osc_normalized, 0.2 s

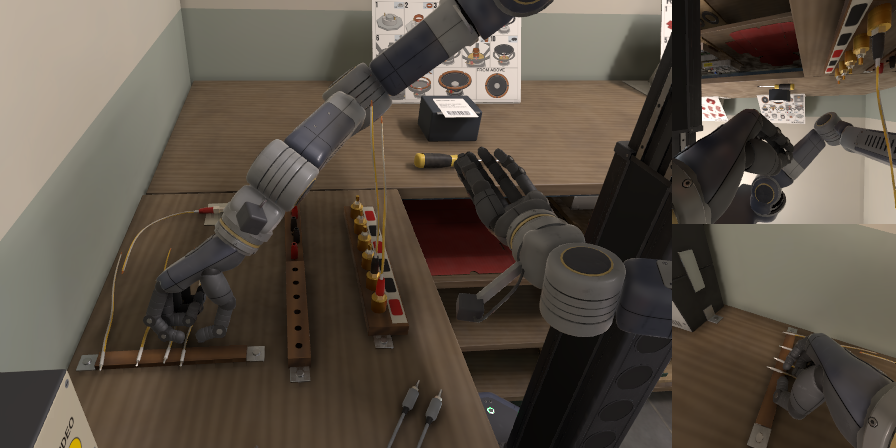R 563 89 19, 4 42 -91, 100 -10 0, 4, tips 18 33 106, 18 61 108, 6 43 74, -10 40 66, -21 39 60. L 202 -12 196, 34 -82 46, 48 57 66, 0, tips 15 -41 123, 22 -51 126, 4 -50 125, -12 -51 122, -27 -53 109. Base. Camera 466 542 493, -14 -82 -56, -99 15 3

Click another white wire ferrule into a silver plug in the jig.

[0.050, -0.049, 0.029, -0.002, 0.001, 0.013, 0.92, 0.000, 0.000, 0.000, 0.000, 0.000, 0.000, 0.000, 0.000, 0.000, 0.000, 0.000, 0.000, 0.000, 0.000, 0.000, 0.001, -0.002, 0.000, 0.000, 0.000, 0.000, 1.00, 0.000, 0.000, 0.000, 0.000, 0.000, 0.000, 0.000, 0.000, 0.000, 0.000, 0.000, 0.000, 0.000, 0.000, 0.000, 0.000, 0.000, 0.000]
